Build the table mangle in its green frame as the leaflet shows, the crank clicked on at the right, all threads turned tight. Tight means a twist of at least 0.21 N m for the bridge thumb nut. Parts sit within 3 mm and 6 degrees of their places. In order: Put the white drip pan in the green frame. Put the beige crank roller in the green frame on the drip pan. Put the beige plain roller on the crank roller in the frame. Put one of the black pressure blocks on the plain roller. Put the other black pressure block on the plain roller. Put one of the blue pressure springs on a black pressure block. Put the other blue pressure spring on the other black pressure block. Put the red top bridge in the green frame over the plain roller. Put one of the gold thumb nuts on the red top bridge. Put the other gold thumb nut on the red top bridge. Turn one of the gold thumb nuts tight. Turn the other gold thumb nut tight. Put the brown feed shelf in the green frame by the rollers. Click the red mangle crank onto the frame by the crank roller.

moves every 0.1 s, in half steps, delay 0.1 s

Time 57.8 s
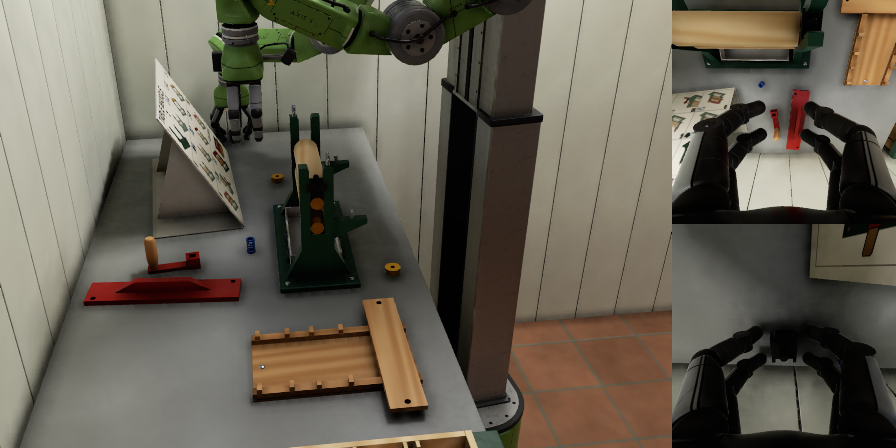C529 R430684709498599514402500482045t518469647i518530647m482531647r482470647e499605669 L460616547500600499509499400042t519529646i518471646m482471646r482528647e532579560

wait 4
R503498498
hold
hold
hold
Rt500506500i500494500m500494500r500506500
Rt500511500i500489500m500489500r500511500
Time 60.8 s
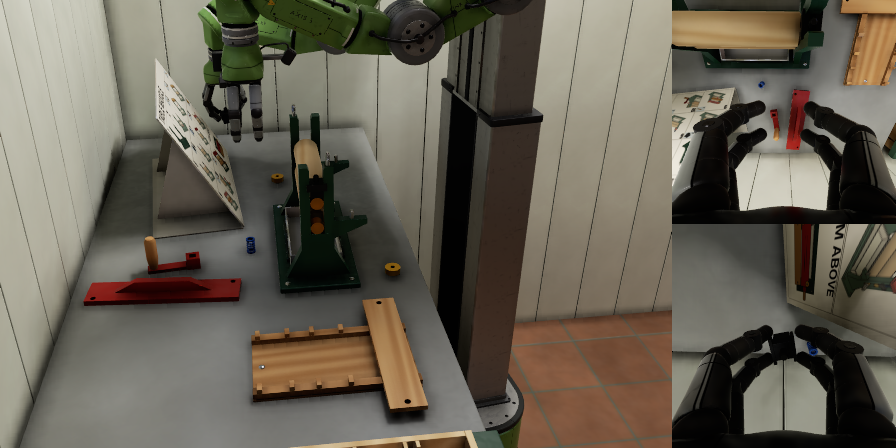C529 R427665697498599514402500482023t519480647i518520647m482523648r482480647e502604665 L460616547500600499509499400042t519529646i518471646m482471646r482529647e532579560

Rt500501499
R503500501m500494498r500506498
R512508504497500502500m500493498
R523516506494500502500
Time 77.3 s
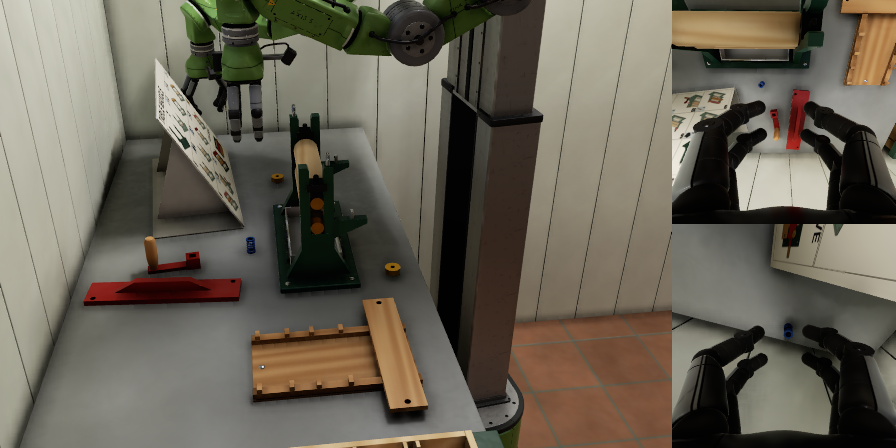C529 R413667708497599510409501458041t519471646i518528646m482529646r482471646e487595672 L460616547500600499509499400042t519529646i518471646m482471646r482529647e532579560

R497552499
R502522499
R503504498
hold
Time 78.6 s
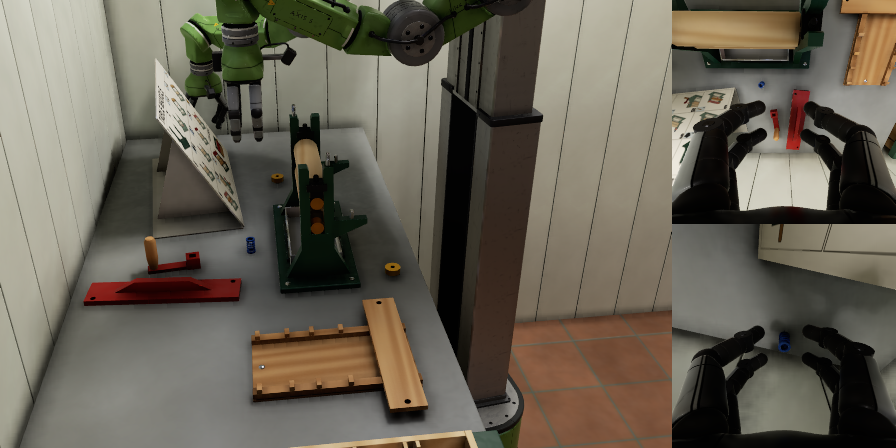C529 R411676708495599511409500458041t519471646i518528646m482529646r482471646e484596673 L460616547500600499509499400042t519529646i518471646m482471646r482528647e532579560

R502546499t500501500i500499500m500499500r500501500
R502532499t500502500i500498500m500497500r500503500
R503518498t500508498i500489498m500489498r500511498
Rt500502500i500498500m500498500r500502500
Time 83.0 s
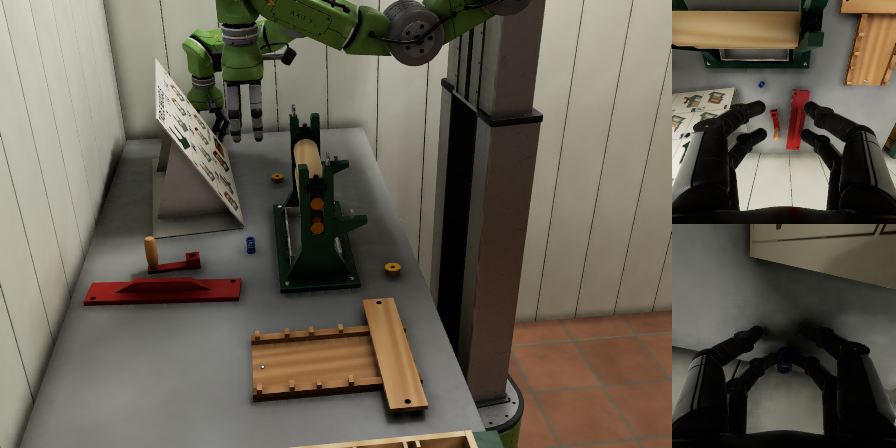C529 R412686708495599511409500458039t519470647i518526647m482515647r482485647e482596674 L460616547500600499509499400042t519529646i518471646m482471646r482528647e532579560

Ri500504500
hold
hold
hold
hold
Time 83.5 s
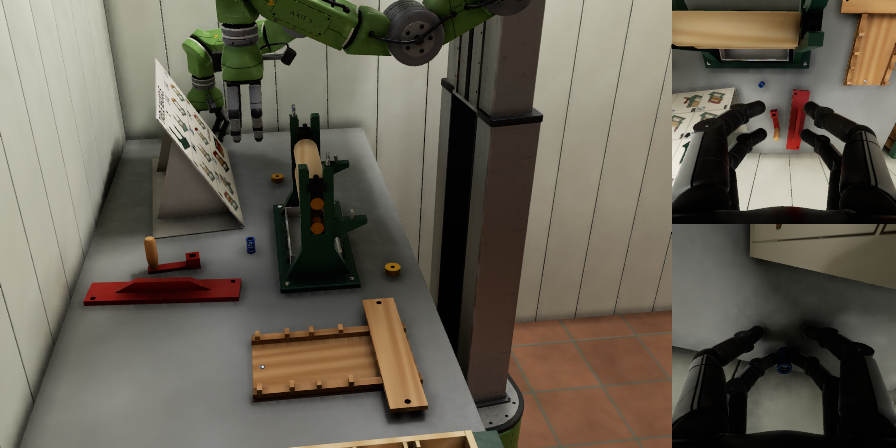C529 R412686708495599511409500458043t519471647i518529647m482515647r482485647e482596674 L460616547500600499509499400042t519529646i518471646m482471646r482528647e532579560

R502470499
R501438497
R495406496
R493386493
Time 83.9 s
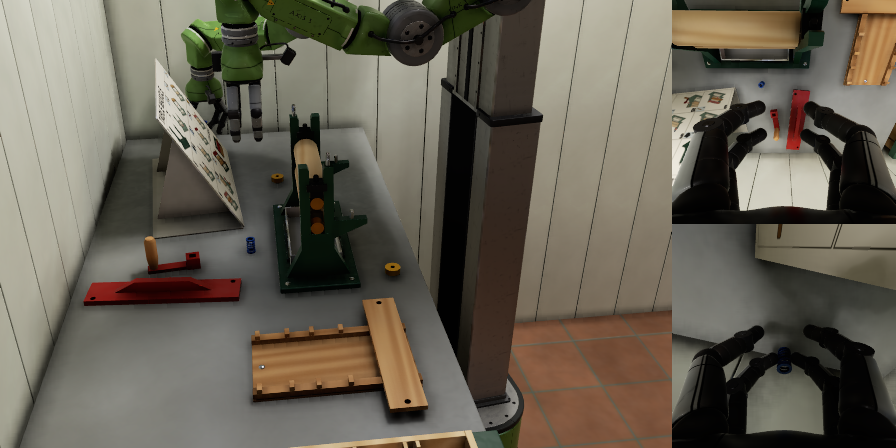C529 R411678708495599511409500458043t519471647i518529647m482515647r482485647e484597674 L460616547500600499509499400042t519529646i518471646m482471646r482529647e532579560

R495376489
R504380481
R527394461
R544410440
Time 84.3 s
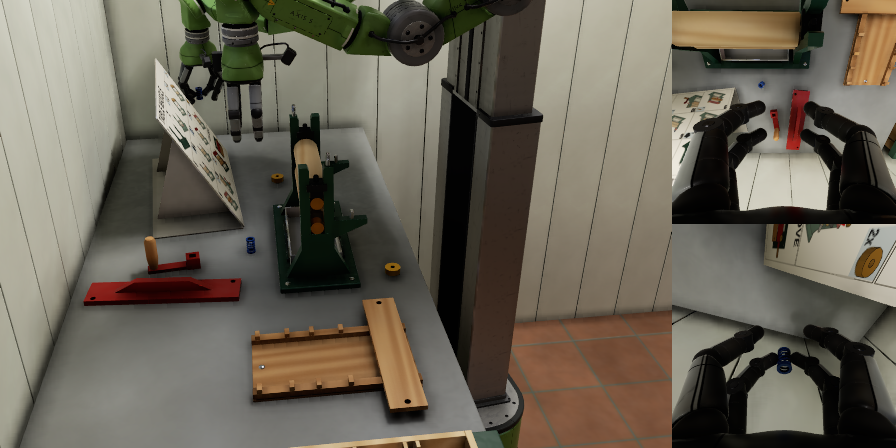C529 R411652705494599512409499458043t519471647i518530647m482515647r482485647e487594672 L460616547500600499509499400042t519529646i518471646m482471646r482528647e532579560

R534422417
R511428401
R496432392
R490432391
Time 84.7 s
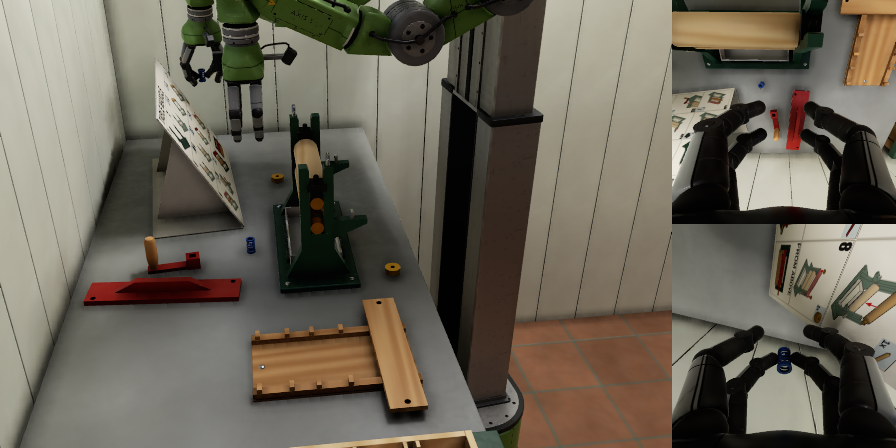C529 R417636687494599512409499458043t519471647i518530647m482515647r482485647e494593665 L461616547500600499509499400042t519529646i518471646m482471646r482529647e532579560

R492432393
R497434394499498498500
R512440391499492498500
R531446391499482498500
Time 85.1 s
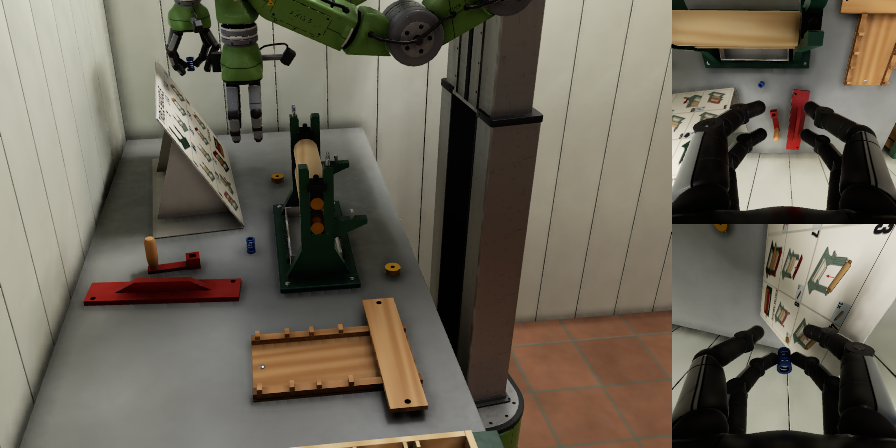C529 R415623665494599512410500457043t519471647i518530647m482515647r482485647e492587659 L460616547501600499509499400042t519529646i518471646m482471646r482529647e532579560

R558460399498470501500
R579476409497462499500
R595490418499456498500
R601496424499452498500
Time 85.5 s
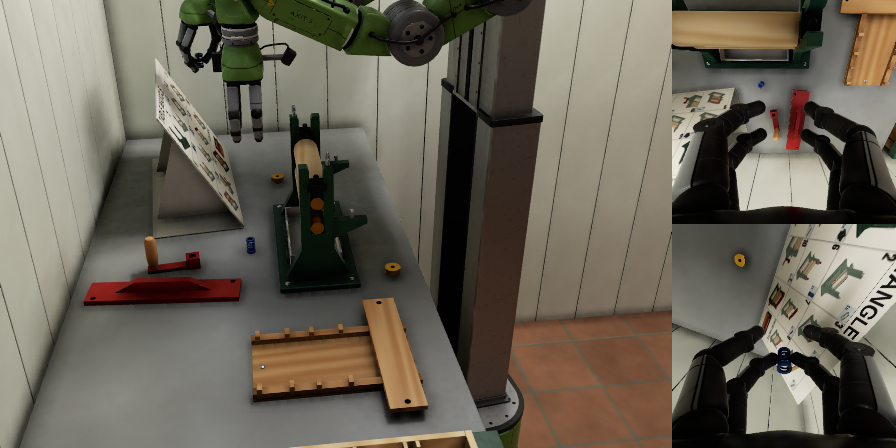C529 R428615644491599510422499438043t519471647i518530647m482515647r482485647e501583654 L461616547500600499509499400042t519529646i518471646m482471646r482528647e532579560

R603500427499450498500
R604500429501448497500
R606502428501448497500
R606502428499450498500
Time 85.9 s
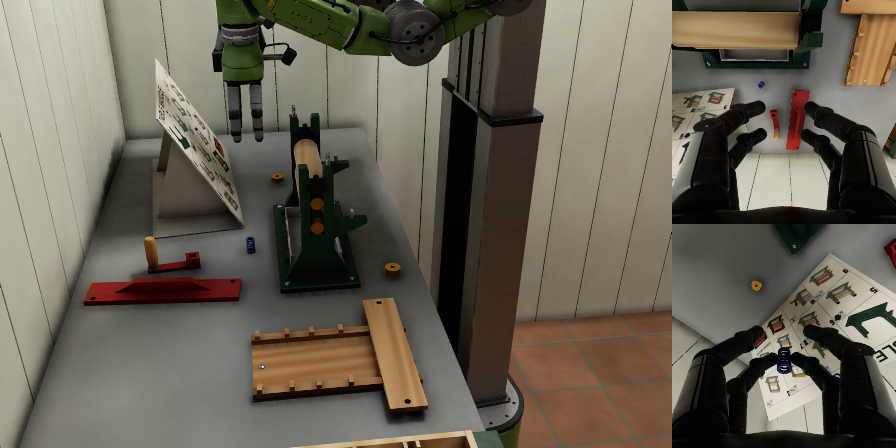C529 R450615629488599507450500414043t519471647i518530647m482515647r482485647e518584657 L461616547500600499509499400042t519529646i518471646m482471646r482528647e532579560

R604500429498450497500
R607500429499450496500
R607500429499450498500
R601500431499452498500
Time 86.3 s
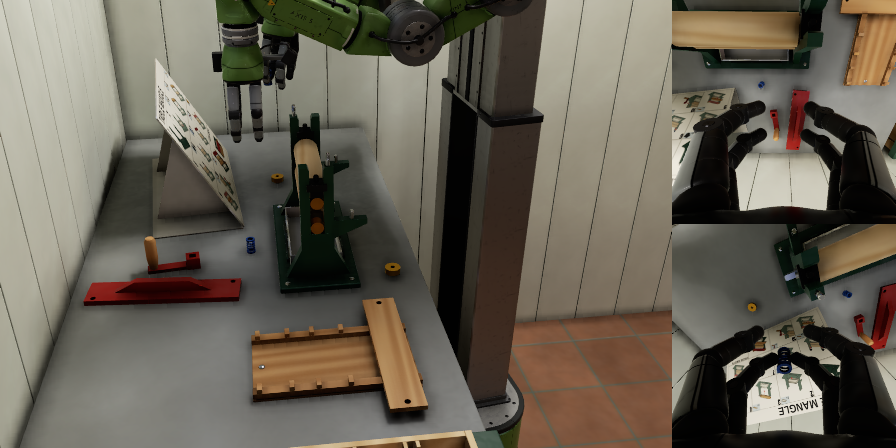C529 R472615614486599503483500401043t519471647i518530647m482515647r482485647e526584664 L461616547500600499509499400042t519529646i518471646m482471646r482528647e532579560

R582500443499458498500
R563500458498470497500
R536500479498484497500
R514500493
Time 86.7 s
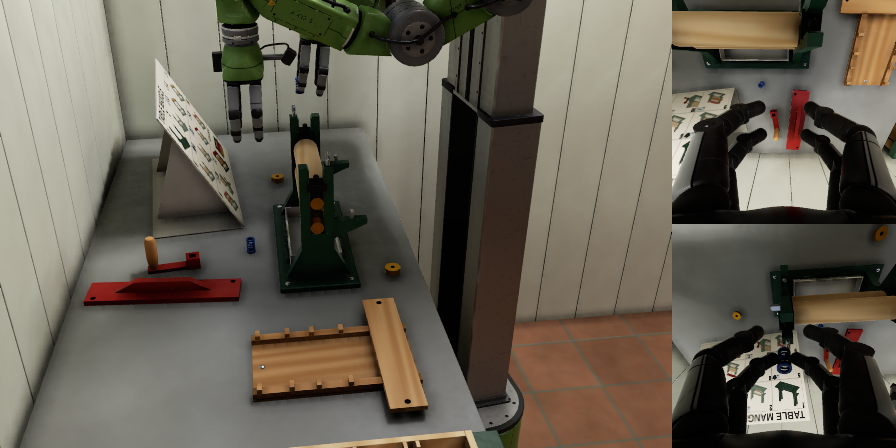C529 R487615603486599499509500400043t519471647i518530647m482515647r482485647e525584667 L461616547500600499509499400042t519529646i518471646m482471646r482528647e532579560

R504500499499498498500
Re504472507
Re504472507
Re504472507
R500500500
hold
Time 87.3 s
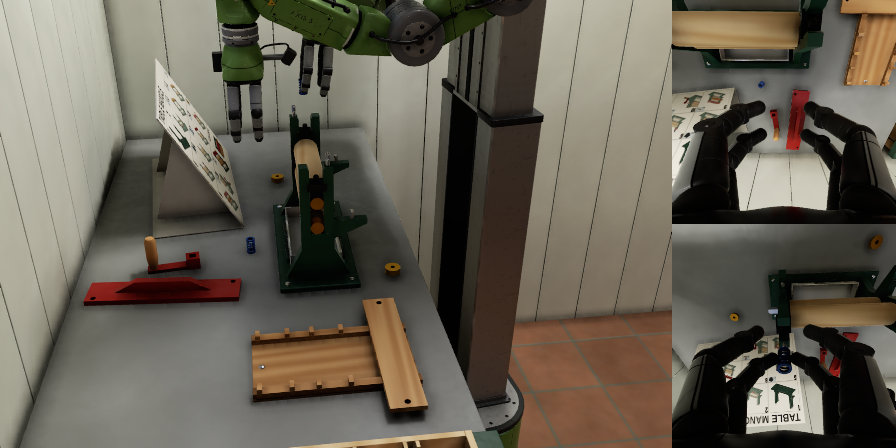C529 R488615602487599498511499401043t519471647i518530647m482515647r482485647e525585667 L461616547500600499509499400042t519529646i518471646m482471646r482528647e532579560

R501500502
hold
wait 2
R503520501502500499500
R503540501501500497500
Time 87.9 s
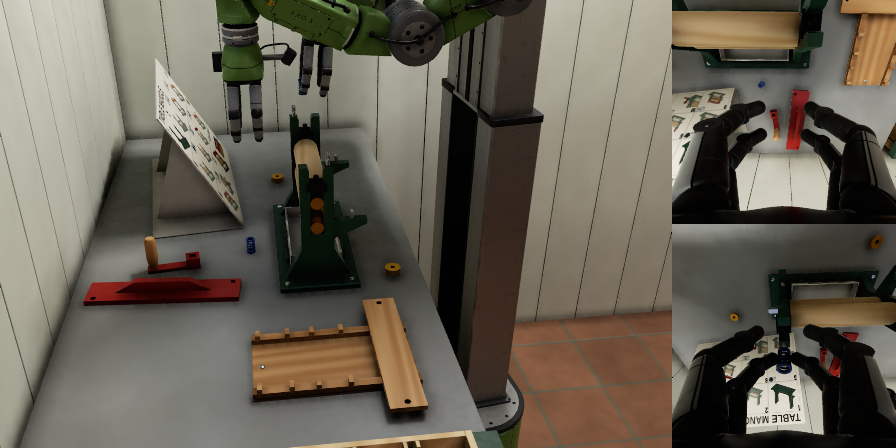C529 R488615603487599498511499401043t519471647i518530647m482515647r482485647e525585667 L461616547500600499509499400042t519529646i518471646m482471646r482528647e532579560

R503552501499498496500
R503552501
R503548501
R503540501
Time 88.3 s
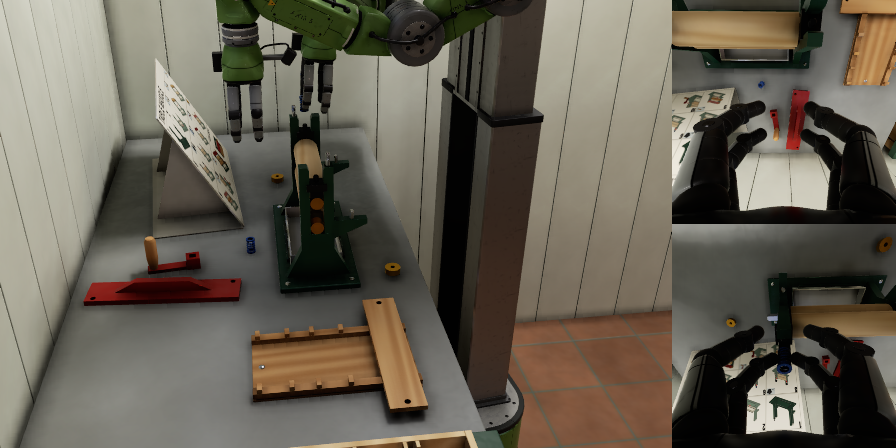C529 R488626603490599499512500401043t519471647i518530647m482515647r482485647e526591668 L460616547500600499509499400042t519529646i518471646m482471646r482528647e532579560

R501530502
R501520502
R503516501
R503516501500500500500
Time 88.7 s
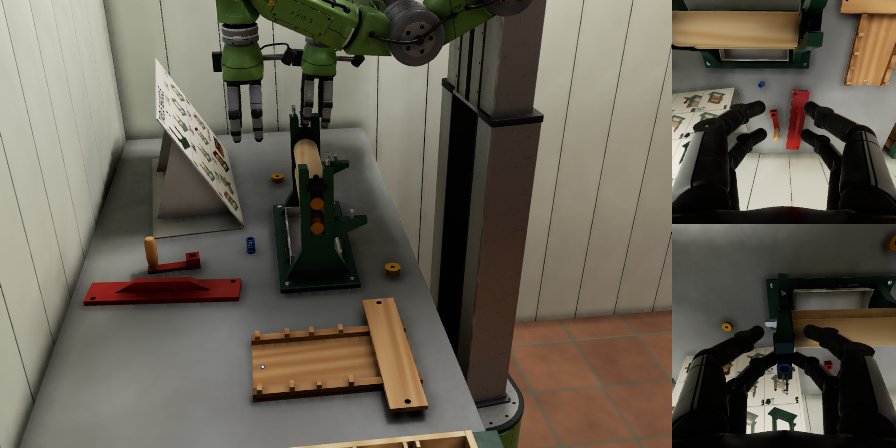C529 R488633603490599498512500401043t519471647i518530647m482515647r482485647e526596669 L460616547500600499509499400042t519529646i518471646m482471646r482529647e532579560

hold
R501502502
hold
hold
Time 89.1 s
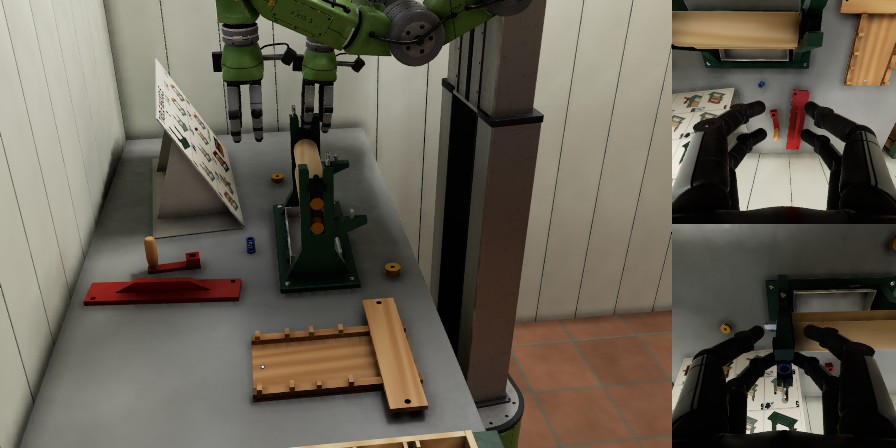C529 R488635603490599499511500401043t519471647i518530647m482515647r482485647e526597669 L461616547500600499509499400042t519529646i518471646m482471646r482529647e532579560

Rm500498500r500501500 L492498477
Rm500499500 L480498451
Rm500501500r500499500 L469498424
Rt500498500i500502500 L466498405
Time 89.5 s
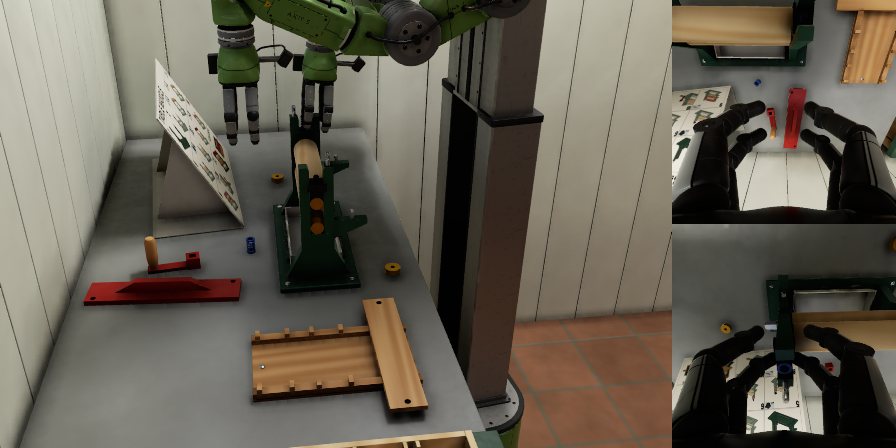C529 R488635603490599498512500401043t519471647i518530647m482515648r482485647e526597669 L458616542500600499509499400042t519529646i518471646m482471646r482528647e529579559

Rt500497500i500503500m500502500r500498500 L482496392
Rt500496500i500504500m500502500r500497500 L504496390
Rt500494500i500506500m500507500r500493500 L530496394
R503494501t500496500m500512499r500487499 L549494396
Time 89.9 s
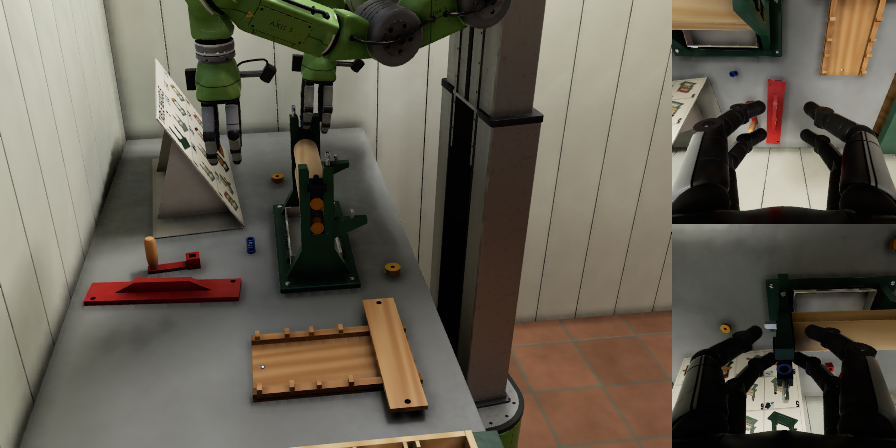C529 R488635603490599498512500401048t519468647i518532647m482517648r482483647e526597669 L454616520501600500509500400042t519529646i518471646m482471646r482528647e521577551

R503470501t500499500i500501500m500514499r500487499 L558494399
R502442499t500503500i500498500 L556496400
R493418493t500504500i500496500m500505500 L544500399
R478408478501500497500 L531502398
